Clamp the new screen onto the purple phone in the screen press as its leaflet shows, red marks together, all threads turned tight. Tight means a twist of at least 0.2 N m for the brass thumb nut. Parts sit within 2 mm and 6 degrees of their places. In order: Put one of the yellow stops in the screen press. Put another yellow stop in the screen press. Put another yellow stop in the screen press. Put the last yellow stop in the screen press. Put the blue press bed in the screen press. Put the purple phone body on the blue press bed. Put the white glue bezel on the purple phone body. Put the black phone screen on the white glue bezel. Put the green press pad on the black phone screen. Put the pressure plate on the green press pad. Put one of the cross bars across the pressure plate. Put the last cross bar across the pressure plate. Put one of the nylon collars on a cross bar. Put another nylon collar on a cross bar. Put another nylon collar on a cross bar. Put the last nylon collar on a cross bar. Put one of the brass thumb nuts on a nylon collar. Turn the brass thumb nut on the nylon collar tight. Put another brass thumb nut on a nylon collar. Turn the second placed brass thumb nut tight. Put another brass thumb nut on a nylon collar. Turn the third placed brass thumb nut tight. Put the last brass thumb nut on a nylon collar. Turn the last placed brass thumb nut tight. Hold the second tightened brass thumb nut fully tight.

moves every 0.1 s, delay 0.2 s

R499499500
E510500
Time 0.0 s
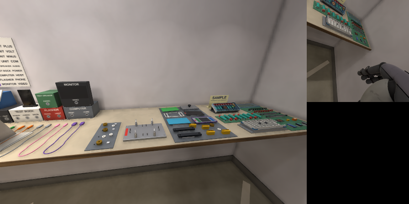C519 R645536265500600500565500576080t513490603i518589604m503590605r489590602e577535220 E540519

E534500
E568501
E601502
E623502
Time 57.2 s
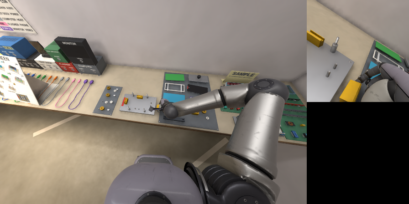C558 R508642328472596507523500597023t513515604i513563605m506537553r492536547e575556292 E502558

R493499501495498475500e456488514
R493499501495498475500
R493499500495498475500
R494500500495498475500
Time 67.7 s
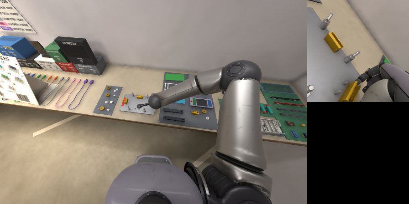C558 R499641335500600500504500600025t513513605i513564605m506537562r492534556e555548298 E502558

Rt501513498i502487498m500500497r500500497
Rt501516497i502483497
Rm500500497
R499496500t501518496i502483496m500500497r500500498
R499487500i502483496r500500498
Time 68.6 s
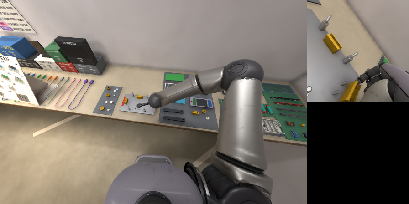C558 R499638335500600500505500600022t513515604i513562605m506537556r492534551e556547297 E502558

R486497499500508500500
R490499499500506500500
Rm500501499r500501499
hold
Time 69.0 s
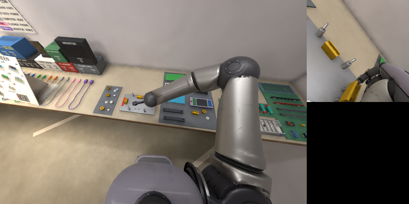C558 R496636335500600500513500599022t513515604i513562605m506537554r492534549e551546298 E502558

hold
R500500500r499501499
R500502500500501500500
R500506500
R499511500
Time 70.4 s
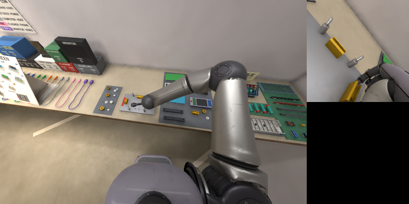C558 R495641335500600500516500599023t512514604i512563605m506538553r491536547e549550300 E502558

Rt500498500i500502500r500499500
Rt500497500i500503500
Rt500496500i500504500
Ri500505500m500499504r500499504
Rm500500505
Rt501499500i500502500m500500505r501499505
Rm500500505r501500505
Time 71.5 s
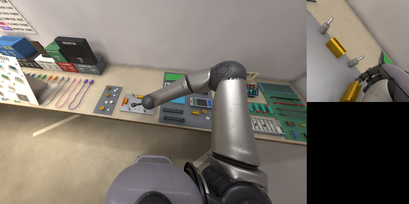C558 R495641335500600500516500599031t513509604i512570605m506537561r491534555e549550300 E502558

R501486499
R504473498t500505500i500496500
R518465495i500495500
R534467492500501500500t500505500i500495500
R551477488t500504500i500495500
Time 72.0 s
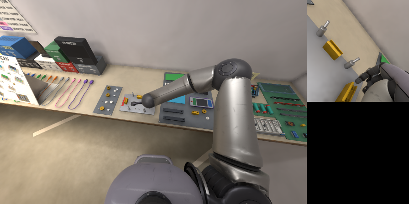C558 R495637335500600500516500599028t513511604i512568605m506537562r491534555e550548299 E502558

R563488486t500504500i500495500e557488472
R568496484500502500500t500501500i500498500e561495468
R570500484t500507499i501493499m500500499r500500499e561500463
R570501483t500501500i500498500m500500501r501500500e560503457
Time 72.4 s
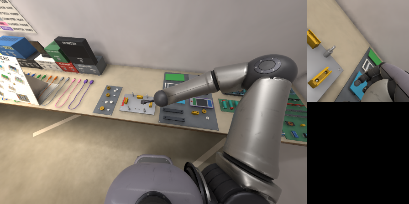C558 R511630331500600500517500598020t513516604i513562605m506537562r491534555e563541292 E502558

R570502483500502499500t500507499i501492499m500500499r500500499e559505451
R569502482t500498501i500503501m500500501r500500501e556509445
R569503483499502499500e552514440
R566506484
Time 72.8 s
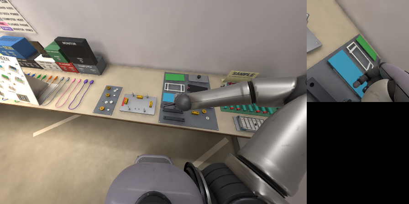C558 R534630326500600500519500598013t513521604i513556605m506536561r492534555e583541279 E502558

R562509485t500499500
R553511486
R543511489
R527509492
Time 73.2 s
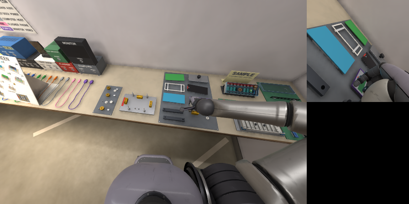C558 R555632321500600500520500598018t513518605i513561606m506536562r492534556e598546260 E502558

hold
hold
R501500500500501500500
hold
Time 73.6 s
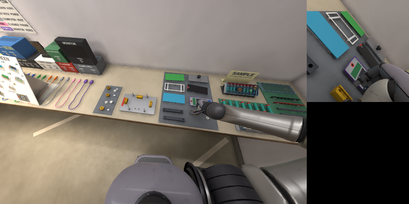C558 R564635319500600500520500598018t513518605i513561606m506536562r492534556e603551249 E502558

hold
hold
R499503501
R499508501
R499513501
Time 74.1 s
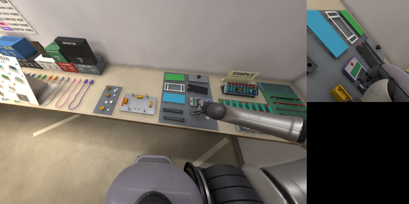C558 R565635319500600500521500598018t513518605i513561606m506536562r492534556e604552248 E502558

R499517500t500505500i500494500
R499517500t500506500i500493500
R499515500i500493500
R499509500t500505500i500493500
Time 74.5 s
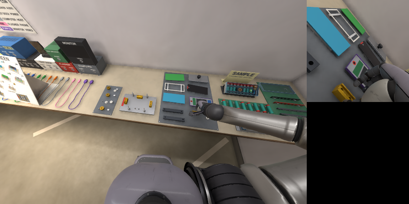C558 R565638319500600500521500598016t513519605i513560606m506536562r492534556e604553250 E502558

Rt500504500i501493500e502506499
Rt500505500i501493500
Rt500503499i501495498
Rt500508497i501490496m500500498r500500498
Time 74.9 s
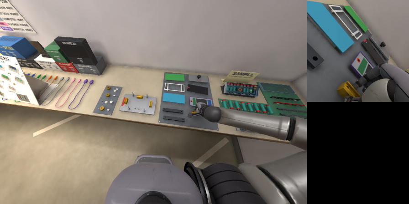C558 R565642319500600500521500598006t513525605i513551606m506536562r492534556e604555252 E502558

Rt501513495i502486494m500500497
Rt501515495i502486494r500500497
Rt502515495m500500497
R499492500r500500498
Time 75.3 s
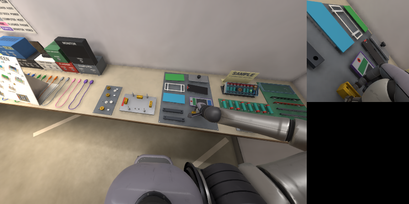C558 R565642319500600500521500598005t513525604i513549605m506537561r492534554e604556251 E502558

R498478500m500500497r500500498
R489466501
R473461502500499500500m500500497r500500498
R455467503
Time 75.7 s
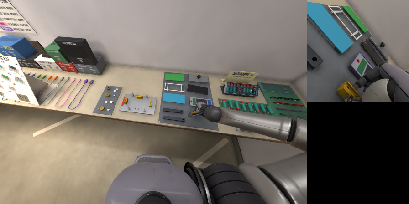C558 R565640319500600500521500598004t513526604i513549605m506537558r492534552e604555250 E502558

R439479505500498499500m500500498r500500498
R429489506e462475563
R423495506500498500500m500501498r500501498
R422496505
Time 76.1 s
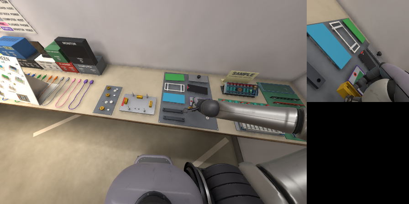C558 R554629320500600500520500598004t513526604i513549605m506537555r492534550e599546257 E502558

R422496505500498501500
R422496504500498501500
R422496504500498501500r500501499e436497545
R422496504500498501500e436501539
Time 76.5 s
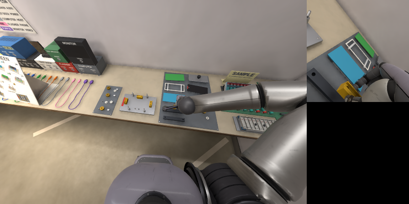C558 R530628322501600500519500598005t513526604i513549605m506538553r492535548e583540278 E502558

R423497504e436504533
R422497504500498501500e434506527
R423498504e434508522
R425501504e436512517
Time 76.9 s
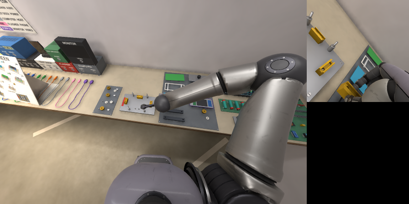C558 R506627324501600500517500599005t513526604i513549605m506538553r492536547e563539291 E502558

R429508504500499500500e438517514
R442517503
R460526501
R478526500
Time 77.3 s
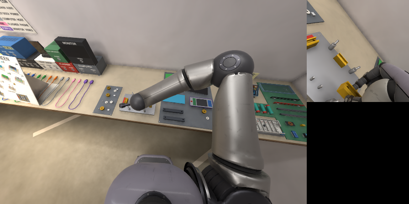C558 R483627326501600500516500599005t513526604i513549605m506538553r492536547e542542298 E502558

R491518500
hold
hold
hold
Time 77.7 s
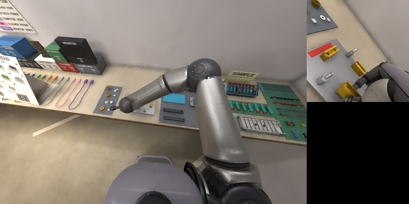C558 R473635327501600500516500599005t513526604i513549605m506538553r492536547e532549300 E502558

R500500499
hold
R501501500500499500500
R501502501
R501506501
R500509500
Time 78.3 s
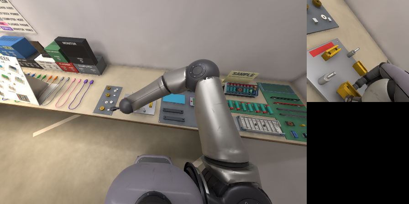C558 R472636327500600500515500599005t513526604i513549605m506538553r492536547e531549301 E502558

R500512500
R500513499
R500510499
hold
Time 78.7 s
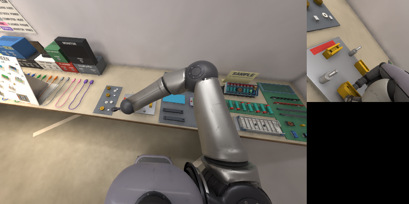C558 R473638327501600500515500599005t513526604i513549605m506538553r492536547e531551301 E502558

hold
hold
Rt501507498i501493498
Rt500499500i500499500
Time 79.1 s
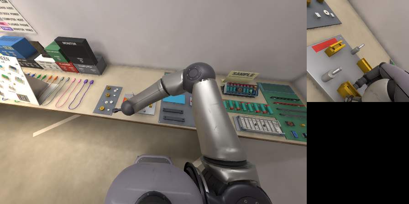C558 R473641327500600500515500599005t513526604i513550605m506538553r492536547e530552301 E502558

Rt500498500i500501500
Rt500497500i500502500
Rt500497500i500504500
Rt500496500i500507500m500500502r500499502
Rt500498500m500500503r500498505
Rm500500505r500498505
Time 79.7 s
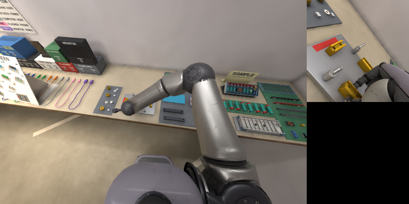C558 R473641327501600500515500599010t513523604i513553606m506538553r492536547e530552301 E502558

Rm499500505r500499505
Rm499500505r500500504
Rm500500502r500500503
Rm500500502
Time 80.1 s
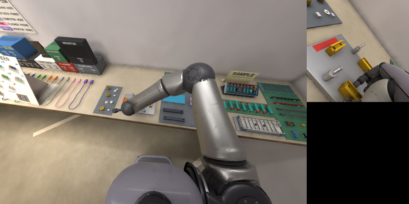C558 R473641327500600500515500599014t513521604i513559606m505537559r492534553e530552301 E502558

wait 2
R499492500m500500501
R500485500
R503476501m500499501
R509471502t500495501i500504500
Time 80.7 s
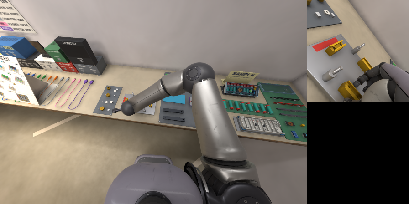C558 R473641327500600500515500599014t513521604i513559606m505537561r492534555e530552301 E502558

R518473505t500486501i500512500
R527479507t500479500i500520500
R535488510t500475499i500524499
R540494511t500480498i500519498
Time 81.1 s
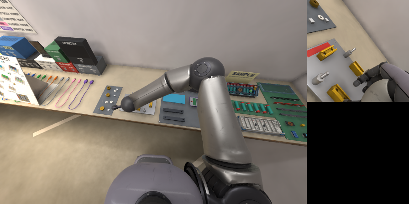C558 R475633328500600500514500599021t513516605i513563606m505536562r492534555e534547300 E502558

R542498512
R543500512t500496499e539498494
R542501511500501500500
R543501511
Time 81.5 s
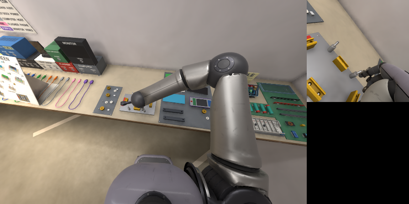C558 R487630331500600500515500599059t513490604i513588604m505536562r492534555e545543298 E502558

R542500512
R543501512501500500500
R542501512501500500500
R542501512
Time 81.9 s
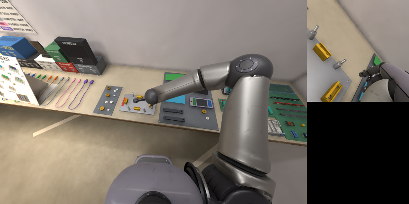C558 R500630335500600500515500599060t513489603i513589604m505536562r492534555e557543296 E502558

R542500512501501500500
R542501512
R542502511e530503484
R541503511e528506485
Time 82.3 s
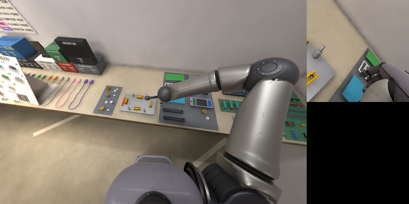C558 R514631339500600501515499599060t513489603i513589604m505536562r492534555e567542291 E502558

R540506511e526508486
R538508511
R535511510501500499500
R532512509
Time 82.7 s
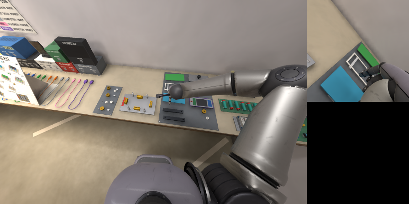C558 R527632343500600501516499599060t513489603i513589604m505536562r492534555e576543286 E502558

R527512507
R520510505
R512506503
R505503501
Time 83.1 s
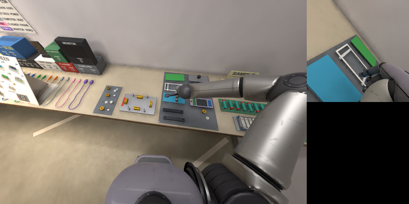C558 R538635346500600502516498599060t513489603i513589604m505536562r492534555e581546283 E502558

hold
hold
hold
R500503500500501500500
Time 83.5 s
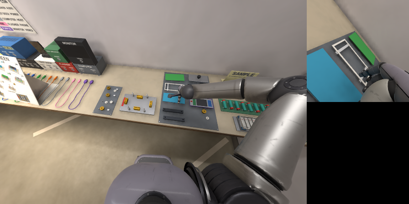C558 R541637347500600502516498599060t513489603i513589604m505536562r492534555e582547283 E502558

R499507500
R499512500
R499516500
R499516499
R499514499t500504501i500496501
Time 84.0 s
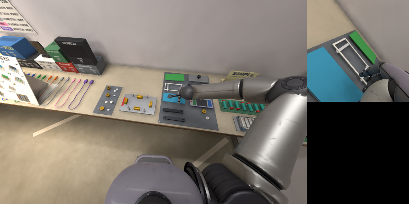C558 R542639347500600502517498599060t513489603i513589604m505536562r492534555e582548284 E502558

R499509499t500512501i500489501
Ri500489501
Rt500505500i500494500
Rt500505501i500494501
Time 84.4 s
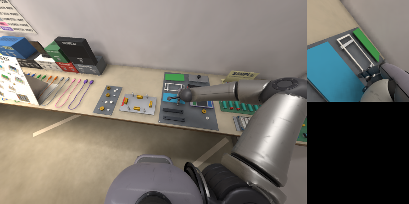C558 R542644347500600502517498599053t513494604i513584605m505536562r492534555e581551285 E502558

Rt501519501i501480501m500500498r500500498
Rt501533499i502468498m500500497
Rt502537496i503464495r500500497
Rt502537496i503463495m500500497
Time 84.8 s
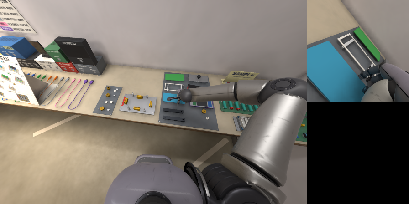C558 R542644347500600502517498599046t513499605i513579605m505536562r492534555e581552285 E502558

Rr500500498
Ri501463494m500500497r500500498
Rr500500498
hold
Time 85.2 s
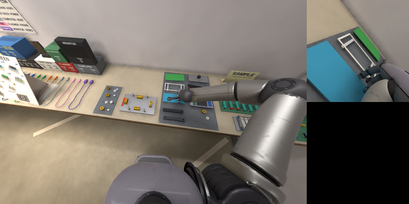C558 R542644347500600502517498599044t512500605i515578606m505537558r492534552e581552285 E502558

R499492500m500500498r500501498
R499478500e504489492
R494463499
R486452497m500501498r500501498
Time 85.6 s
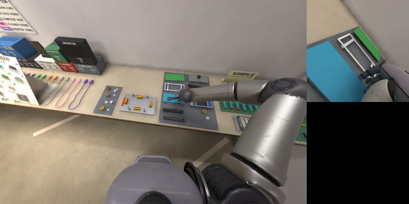C558 R542644347500600502517498599044t512500605i512578605m505537556r492534550e581551285 E502558

R473451494
R457458492500499500500
R443470490
R434481488e463487520
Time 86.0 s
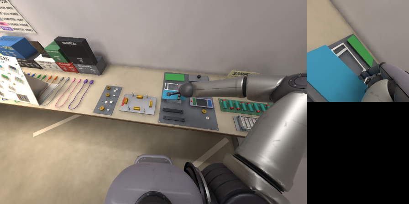C558 R538631346500600502517498599045t512500605i512578605m505537553r492536547e581544282 E502558

R430488487
R428492486
R427495486500499500500
R426497486
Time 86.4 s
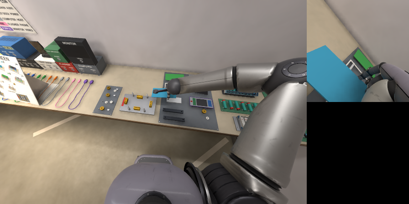C558 R520624343500600502516498599045t512500605i512578605m505538553r492536547e570538287 E502558

R428501487
R431507487
R443515489
R460524492
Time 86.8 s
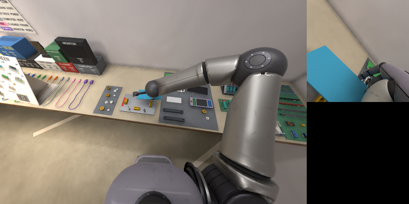C558 R497623340501600502516498599045t512500605i512578605m505538553r492536547e553537294 E502558

R477524495
R490517497
hold
R499502499
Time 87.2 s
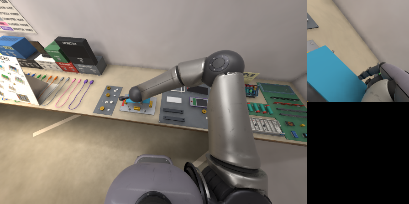C558 R482629337501600502515498599045t512500605i512578605m505538553r492536547e539542298 E502558

hold
hold
R500500501500499500500
R500502501e504505502
R500510501500498500500e502509503
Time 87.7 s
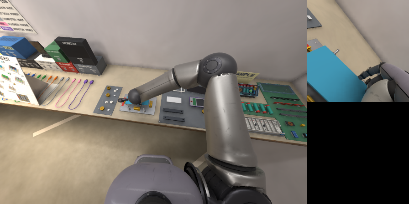C558 R481631337500600502515498599045t512500605i512578605m505538553r492536547e538544299 E502558

R500519500
R500524500
R500526499
R500523499
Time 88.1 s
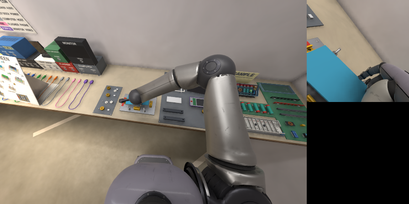C558 R481633337500600502514498599045t512500605i512578605m505538553r492536547e538546300 E502558

R500519499
R500512499
hold
hold
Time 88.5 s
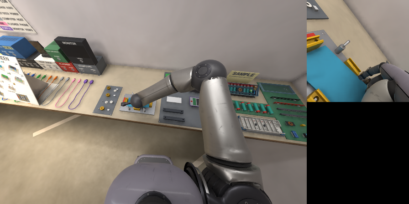C558 R481641337500600502513498599045t512500605i512578605m505538553r492536547e536550301 E502558

hold
R499500500t502528499i502472498
Rt501509501i501490501
Rt500499500i500501500
Rt500498500i500502500
Rt500498500i500503500
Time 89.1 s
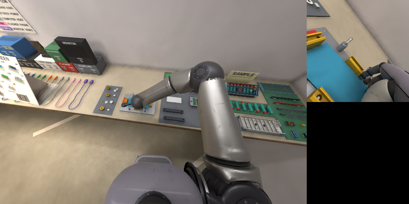C558 R481643337500600502513498599046t512499605i513578605m505538553r492536547e536551301 E502558

Rt500497500i500504500
Rt500495499i500505499m500499504r500499504
Rt500495499i500505499m500500505
Rt501496499i501503499m500500505r500499505
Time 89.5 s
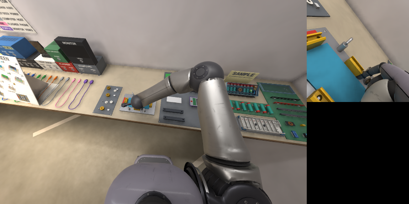C558 R481643337500600502513498599052t512495605i512583605m505537553r492536547e536551301 E502558

Ri501500500m500500505r500499505
Rt501500500m500499504
Rt500501500m500500503
Rr500500501
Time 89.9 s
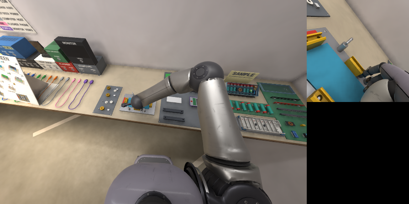C558 R481643337500600502513498599057t513491604i513586604m505537560r492534554e536551301 E502558

Rm500500501r500500501
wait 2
R500486499
R502473499t500498500i500501500
R513462500t500497499i500503499
R528462500500501500500
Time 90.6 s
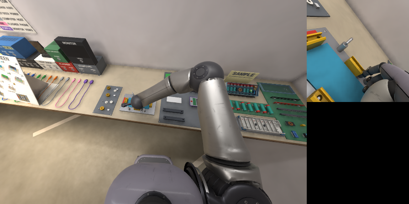C558 R481642337500600502513498599056t513492604i513586605m505536562r492534555e536551301 E502558

R545472501t500499500
R559484501i500501500e554484486
R567494501
R570499501
